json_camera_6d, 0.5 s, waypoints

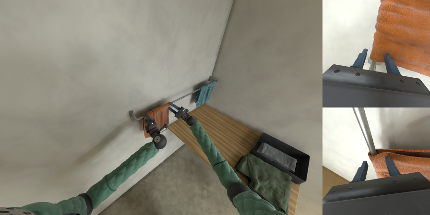R 79 -9 904, -81 -57 12, -26 53 81, 50. L -105 76 780, -46 -62 64, -6 74 67, 50. Base. Head 9 37. Camera 1705, 0 -79 -61
{"right": {"position": [0.079, -0.009, 0.904], "rotation": [0.526, -0.624, 0.578, -0.257, 0.531, 0.807], "gripper": 0.050}, "left": {"position": [-0.105, 0.076, 0.780], "rotation": [0.888, -0.265, 0.376, -0.064, 0.738, 0.672], "gripper": 0.050}, "base": [0.000, 0.000, 0.000], "head": [0.150, 0.650]}

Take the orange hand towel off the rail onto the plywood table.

{"right": {"position": [0.069, -0.024, 0.908], "rotation": [0.527, -0.623, 0.578, -0.256, 0.532, 0.807], "gripper": 0.050}, "left": {"position": [-0.116, 0.067, 0.790], "rotation": [0.889, -0.263, 0.375, -0.065, 0.738, 0.671], "gripper": 0.050}, "base": [0.000, 0.000, 0.001], "head": [0.150, 0.650]}
